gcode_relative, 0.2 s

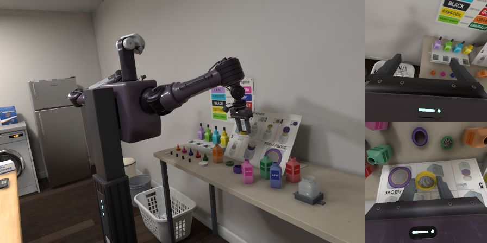R 503 -303 198, 17 -2 -99, 12 99 0, 46. L 410 356 364, 79 -10 -61, -6 -99 9, 110. Base. Camera -497 -1097 509, 60 78 -18, 78 -62 -9

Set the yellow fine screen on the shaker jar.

T1 G91 G1 X-0.3 Y-0.5 Z0.0 A0.0 B0.0 C0.0 S36.5
T2 G91 G1 X-0.1 Y-0.9 Z0.3
M100 (base) -4.0 -16.9 -6.7
